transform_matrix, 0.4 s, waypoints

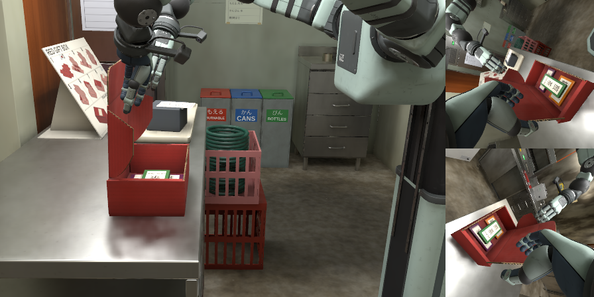R 559 -42 1069, 29 -2 -96, 4 100 0, 50, tips 13 8 105, 17 71 106, 3 70 105, -10 71 102. L 571 196 1072, 28 -1 -96, 5 100 0, 49, tips 12 -9 104, 18 -70 105, 3 -71 105, -10 -71 102. Base. Camera 435 972 1244, -3 -95 -31, -100 3 2
right matrix: -0.957 0.044 0.286 0.559 0.041 0.999 -0.015 -0.042 -0.286 -0.003 -0.958 1.069; gripper: 0.050; thumb: 0.013 0.008 0.105; index: 0.017 0.071 0.106; middle: 0.003 0.070 0.105; ring: -0.010 0.071 0.102
left matrix: -0.957 0.049 0.284 0.571 0.047 0.999 -0.014 0.196 -0.285 0.000 -0.959 1.072; gripper: 0.049; thumb: 0.012 -0.009 0.104; index: 0.018 -0.070 0.105; middle: 0.003 -0.071 0.105; ring: -0.010 -0.071 0.102
base: 0.000 0.000 0.000

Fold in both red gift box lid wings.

right matrix: -0.956 -0.012 0.292 0.572 -0.012 1.000 0.002 -0.035 -0.292 -0.002 -0.956 1.029; gripper: 0.040; thumb: 0.013 0.015 0.105; index: 0.017 0.065 0.106; middle: 0.003 0.065 0.106; ring: -0.010 0.065 0.102
left matrix: -0.957 -0.004 0.290 0.569 -0.005 1.000 -0.003 0.211 -0.290 -0.004 -0.957 1.031; gripper: 0.040; thumb: 0.013 -0.015 0.105; index: 0.018 -0.064 0.105; middle: 0.003 -0.065 0.106; ring: -0.010 -0.064 0.102
